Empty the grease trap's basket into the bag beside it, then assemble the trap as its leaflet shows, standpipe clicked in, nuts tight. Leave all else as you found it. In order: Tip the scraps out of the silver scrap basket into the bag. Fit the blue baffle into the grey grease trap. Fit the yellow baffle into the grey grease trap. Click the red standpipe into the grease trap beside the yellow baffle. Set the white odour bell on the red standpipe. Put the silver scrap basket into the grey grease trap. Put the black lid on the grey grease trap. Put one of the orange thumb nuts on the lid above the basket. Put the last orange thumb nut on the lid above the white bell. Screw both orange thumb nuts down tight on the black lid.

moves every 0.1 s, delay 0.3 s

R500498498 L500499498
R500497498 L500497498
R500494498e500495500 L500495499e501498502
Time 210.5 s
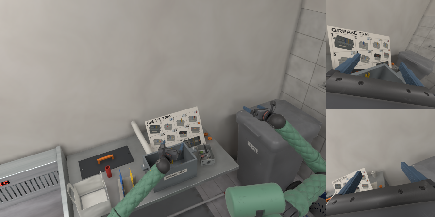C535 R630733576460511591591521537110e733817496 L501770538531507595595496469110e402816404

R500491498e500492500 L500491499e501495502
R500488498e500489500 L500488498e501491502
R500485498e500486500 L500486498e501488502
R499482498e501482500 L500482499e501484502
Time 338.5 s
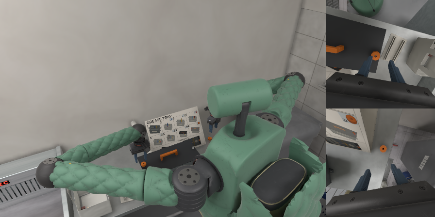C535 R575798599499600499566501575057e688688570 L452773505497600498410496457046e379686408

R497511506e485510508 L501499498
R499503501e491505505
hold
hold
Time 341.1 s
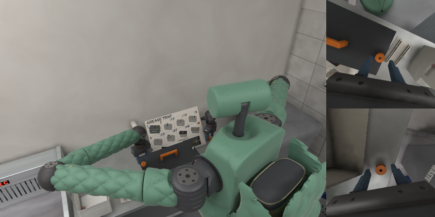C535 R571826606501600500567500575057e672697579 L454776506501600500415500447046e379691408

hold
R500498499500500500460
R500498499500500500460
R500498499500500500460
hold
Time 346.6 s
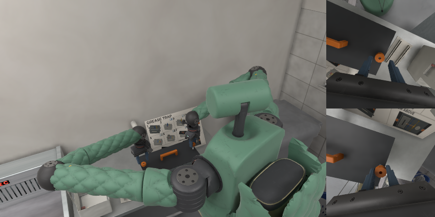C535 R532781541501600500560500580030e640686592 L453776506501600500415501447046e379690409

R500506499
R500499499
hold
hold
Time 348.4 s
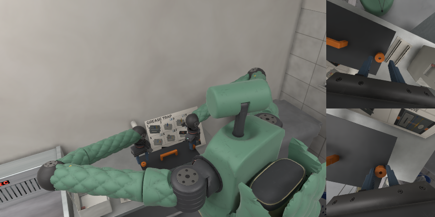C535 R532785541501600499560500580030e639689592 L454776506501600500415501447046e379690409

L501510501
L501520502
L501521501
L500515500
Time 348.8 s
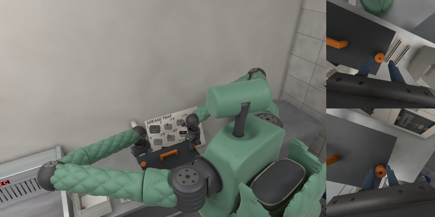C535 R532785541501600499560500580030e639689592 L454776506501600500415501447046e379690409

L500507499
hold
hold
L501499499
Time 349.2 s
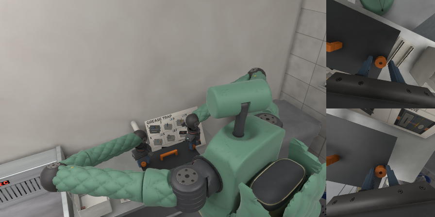C535 R532785541501600499560500580030e639689592 L454785507501600500415500447046e380695411

hold
L501499500
hold
hold
L500499499
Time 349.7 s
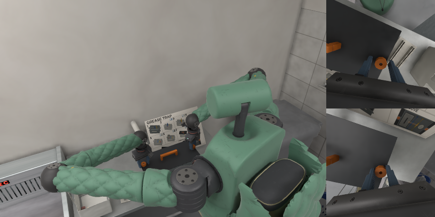C535 R532785541501600499560500580030e639689592 L454786507501600500415501447046e380696411

hold
L500499499500500500460
L500499499500500500460
L500499499500500500460
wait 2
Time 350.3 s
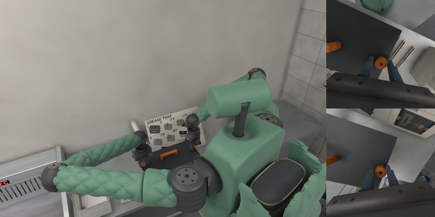C535 R532785541501600499560500580030e639689592 L454786507501600500415500447031e380696411

hold
R500503499500503500500 L502499500501504500500
R500503499501522500500 L502499500501523500500e501495506
R500503499501543500500 L502499500501544500500
R500503499501552500500 L502499500501554499500
R500503499501554500500e498511500 L502499500501556499500e501491506
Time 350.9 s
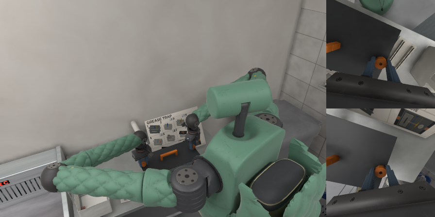C535 R532785541501600499561500579030e639689592 L454786507500600500414500449030e380696411

R499503498501554500500 L502499500501556499500
R499503498501554500500 L502499500501557499500
R499503498501554500500e498512500 L502499500501556499500e501493506
R498503498500554500500 L502499500501556499500
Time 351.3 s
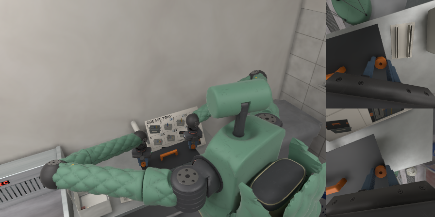C535 R532785541500600499598500521030e641692592 L454786507500600500402500519030e380691412

R498503498500554500500 L502499500501556499500e501492506
R498503499501554500500 L502499500501556499500
R498503499501554500500e497510500 L502499500501556499500
R497503499501555501500 L502499500501557499500e502494507
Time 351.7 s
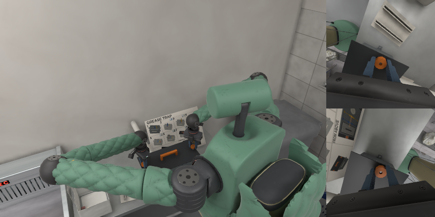C535 R532785541501600500582499443030e643697591 L454786507500600500449500586030e380687414

R497503499501553501500 L502499499500556499500
R498503500501554500500 L502499499501557499500e503493508
R499503500501555500500 L502499499501556499500
R498503500502554500500e498510500 L502499499501556500500
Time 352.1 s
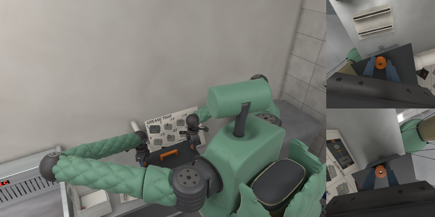C535 R532785540501600499517499401029e644700591 L454786507500600500529500596030e381684416

R499503500502554500500 L502499499501556499500
R499503500502554499500 L502499499501556499500e502495506
R499503500502553499500 L502499499501555499500
R499503500502555499500e496511499 L502499499501553499500e503494506
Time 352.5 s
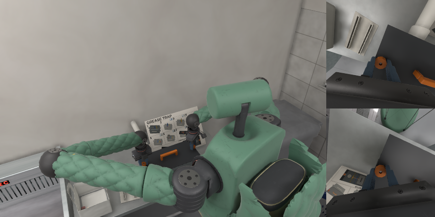C535 R532785540500600499440499420029e645704590 L454786507500600500591500542030e381680417

R499503500502554499500 L502499499500532499500
R499503500501554499500e495510499 L502499499500512499500
R499503500501554499500
R499503500501550499500
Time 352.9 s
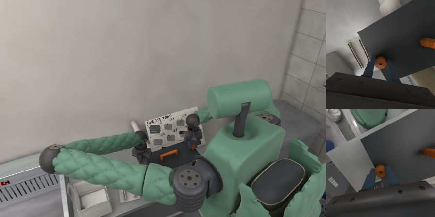C535 R532785540500600499401500488029e647708589 L454786507500600500593500463030e382676419

R499503500501531499500
R499503500501511499500
hold
hold
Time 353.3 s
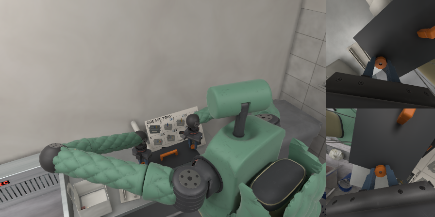C535 R532785540500600499421500562029e648712588 L454786507500600500589500454030e382676419

R499503500500501500511 L502499499500500499510
hold
hold
hold
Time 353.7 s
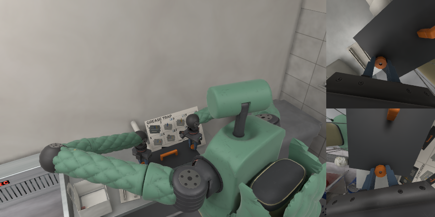C535 R532785540500600499428501569028e648713588 L454786507500600500589500454030e382676419

R501498498501496500500 L500498498501497500500
R501497497500477500500e495493503 L501498498501478500500
R500498497500457500500 L501499498500457500500
R500498499500449500500 L500500498499448500500e499509501
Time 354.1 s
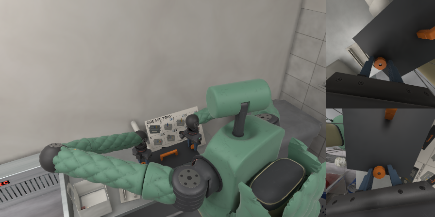C535 R532787541500600499428501569040e647713588 L454786508501600499589499454040e382676419

R500499499499447500500 L499499499499447500500
R500499499499447500500e494492503 L500499499500447500500
R500499499499447500500 L500500498500446500500
R500498498500446500500e493491503 L500499498500445500500e500510499
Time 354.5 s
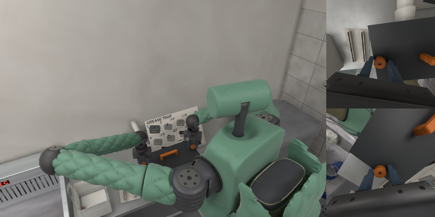C535 R532786541500600500401500512040e646710588 L454786507501600500599499516040e382678418

R500499498500446500500 L500499499500446500500
R500499498499446500500e493491503 L500499499500446500500e501510501
R500499499499446500500 L500499499499446500500
R500498499500448500500 L500499499499447500500e500510501
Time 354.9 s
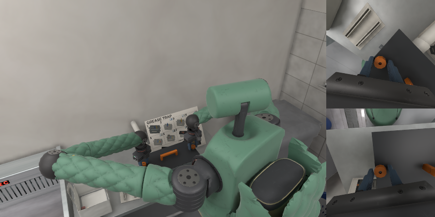C535 R532786541500600500422500437040e645706589 L454786507501600500556499583040e381682416

R500499499500446500500e492491503 L500500498500445500500
R500499499499446500500 L501499498500446500500
R500498499499447500500 L500498499500447500500
R500500498499447500500e493491503 L500500498499446500500e499512501
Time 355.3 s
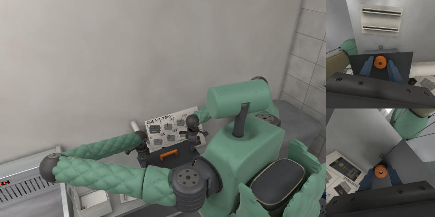C535 R532787541501600500492500400040e644703590 L454786507501600500478500598040e381686415

R500498498500447501500 L500498498499446500500
R500498498500447501500 L500499499500447500500e500509500
R500499498500447500500 L500499499500447500500
R500498499500447500500e490490502 L501499499500446500500
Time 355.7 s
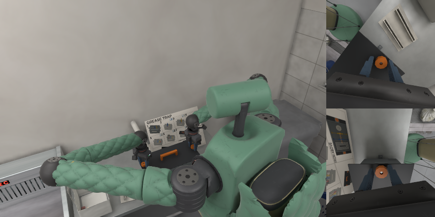C535 R532786541500600499568499426040e643698591 L454786507501600500414501550040e380689413

R500498499499447500500 L500499498500446500500
R500499499499447500500 L500499499500447500500e500511499
R500500498500446500500e492491503 L501500498499446500500
R500498499500446500500 L500498499499446500500
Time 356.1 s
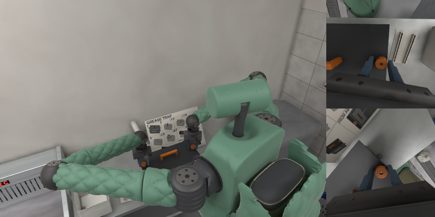C535 R532786541500600500600500498040e641695592 L454786507501600500404501472040e380693412

R500498499500447500500e492490502 L500498499500447500500e501510500
R500499499499446500500 L500499498500445500500
R500499498499448500500 L500499499500447500500e501510500
R501499498500446501500 L500500498500446500500
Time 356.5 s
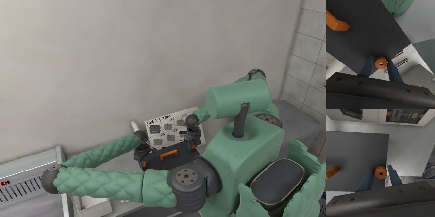C535 R532786541501600500570500571040e639690592 L454786507501600499455500411040e380698410

R500498499500451501500e491489501 L500499499500451500500
R501499499500469500500 L501499499500469500500
R500498499500488500500 L501499499500488500500
hold
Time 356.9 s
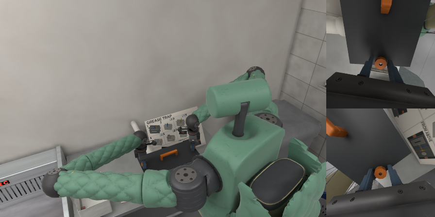C535 R532787541500600500498500600040e638686593 L454786507501600500533500405040e380702409

hold
R500499499500501500460 L500498499500501500460
hold
hold
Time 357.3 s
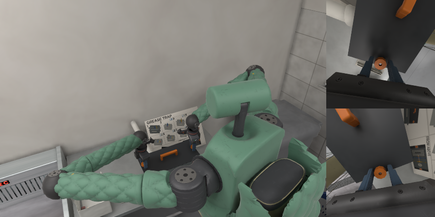C535 R532786541500600500479500598040e637684593 L454786507501600500550499414040e380704408

hold
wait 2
R500498500500503500500 L500499498500504500500
R500498500501522500500 L500499498500522500500e500496504
R500499500501543500500 L500499499501542500500
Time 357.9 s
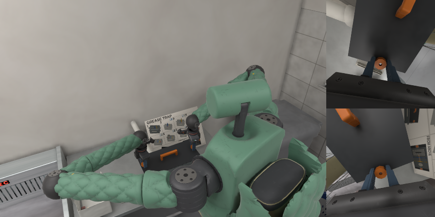C535 R532786540500600499480501598030e636684593 L454786507501600500550499413031e380704408

R500499500501552500500 L500499499501552500500e500491506
R500499500501554499500 L500499499501554500500
R500499500501554499500e499510500 L500499499501555500500e500490506
R500499499501553500500 L500499500501555500500
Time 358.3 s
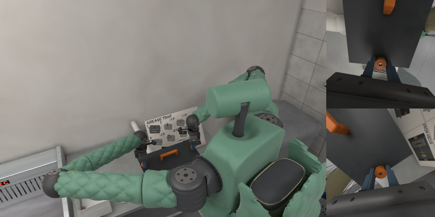C535 R532786540500600499512501599030e638686593 L454786507501600499519499402031e380702409

R499499499502553500500 L500499500501554500500e500493505
R499499499501553499500 L500499501502554499500e500492504
R499499499501553499500 L500499501501555499500
R499499498501554499500e497508500 L501499501501555499500e500494506
